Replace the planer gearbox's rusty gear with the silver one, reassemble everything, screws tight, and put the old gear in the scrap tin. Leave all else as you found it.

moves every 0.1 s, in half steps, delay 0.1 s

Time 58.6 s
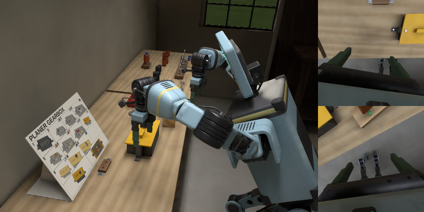C526 R550657598500600500540500592110e597617657 L484653490500600500539500592110e539606436

hold
R500496500e494506500 L500496500
R500484500e484516503 L500484500e504482502
R502470500e480514502 L500470500e508466503
R502460500500500502500e482504499 L502458500500500502500e510456503
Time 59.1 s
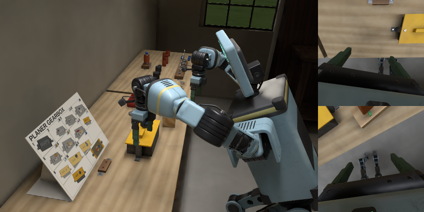C526 R550654598500600500540500592110e596618657 L484651490500600500539500592110e540605436

R500450500e482496495 L502448500e510450505
R500448500e485486493 L502448500e508450505
R500456498e491478493 L500454500e506454504
R500460498e494476494 L500458500e506456504
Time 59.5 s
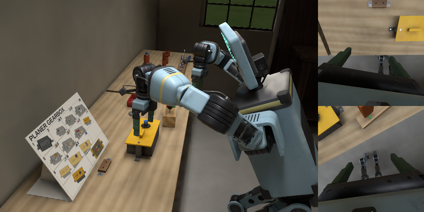C526 R550643598499600500540500592110e592617657 L485640490499600500539500592110e542594437

R502458500e496474494 L500458500e506456504
R502456500e497472492 L500458500e506454502
R500456500502500502500e499470492 L502454500e508450501
R500456500e501468492 L500454500502500502500e510448503
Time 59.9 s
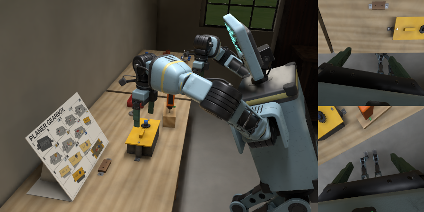C526 R550633598499600500540500592110e591610655 L485629490499600500539500592110e543581439

R500460500e501470492 L500460500e508452503
R500462500e503470492 L500464500500500500500e504456504
R500462500e505470492 L500462500e504452506
R498466500500500498500e507472489 L498466500e505452508
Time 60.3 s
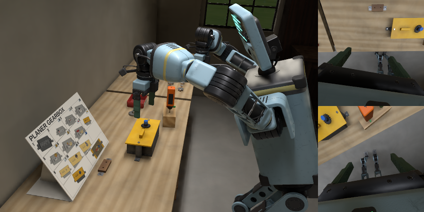C526 R550625598499600501540500592110e592605653 L485621490499600501539500592110e544574439

R498478500e511474491 L498478500500500498500e503456510
R496494500498500498500e508488495 L496496502
R496504502498500498500 L496506502498500498500
hold
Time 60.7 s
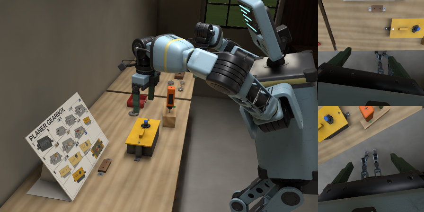C526 R550621598500600500540500592110e594599651 L485618490500600501539499592110e545565441

hold
hold
hold
B504500504
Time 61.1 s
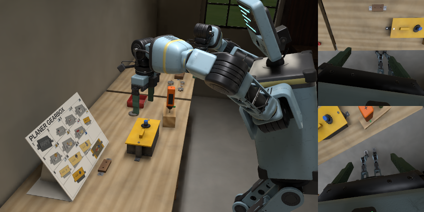C526 R550622598500600500540500592110e594600652 L484618490500600500539500592110e544565442

R500500500 B515501515
B530502530
B544504544
B553505552
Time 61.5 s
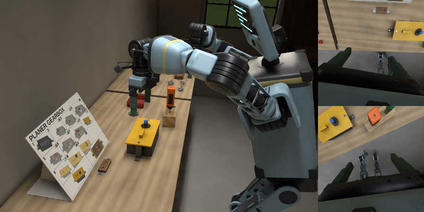C526 R539621596500600500534500594110e582600652 L480617484500600500533500594110e543565440

B555505553
B550504549
B540503541
B526502527
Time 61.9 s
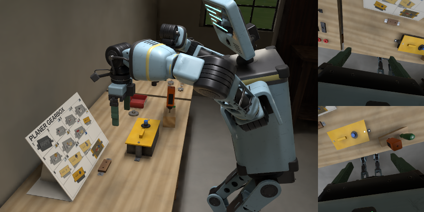C526 R504622586501600500518500598110e535600647 L464618466501600500517500599110e535565432

B510501511
hold
hold
hold
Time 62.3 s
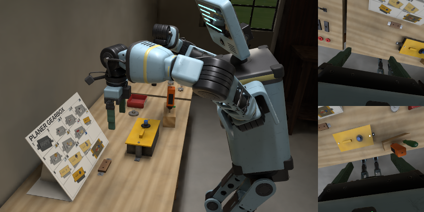C526 R501622584501600500516500599110e530600646 L464618463500600500515500599110e534565431

hold
hold
hold
hold
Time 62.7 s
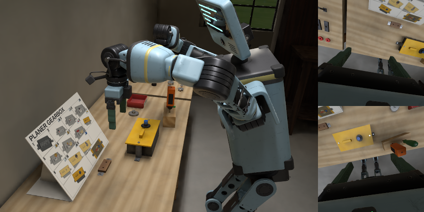C526 R501622584501600500516500599110e530600646 L464618463500600500515500599110e535565431

hold
hold
E498502
E482513
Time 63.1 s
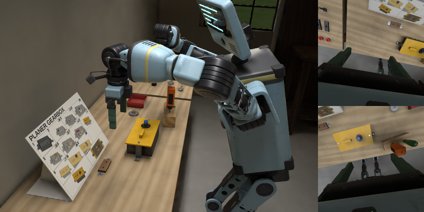C526 R501622584500600500516500599110e530600646 L464618463500600500515500599110e535565431

E456532
E433548
E427553
E444540
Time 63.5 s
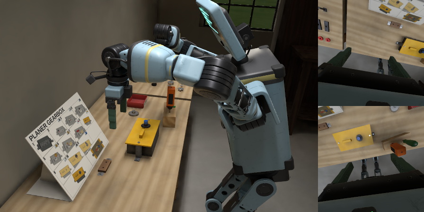C526 R501622584500600500516500599110e530600646 L464618463500600500515500599110e535565431

hold
hold
hold
hold
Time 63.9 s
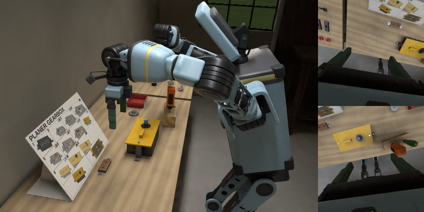C526 R501622584500600500516500599110e530600646 L464618463500600500515500599110e535565431

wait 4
L501498496500498500500
L503496491502494502500
L506494485502488502500
L509492478502484502500
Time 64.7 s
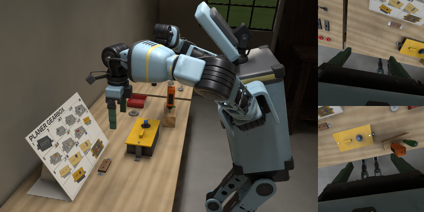C526 R501622584500600500516500599110e530600646 L465617462500600501513499599110e535565430

L510490474505482503500
L511488470505478503500
L514488465507474503500
L516486465509472505500
